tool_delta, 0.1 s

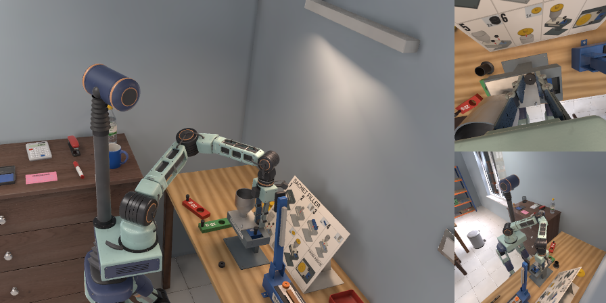R 241 1142 1518, 1 100 0, 44 0 -90, 27. Base. Camera 2099, 4 48 88, 100 -9 0

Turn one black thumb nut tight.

R500500500500500501508 B500500500
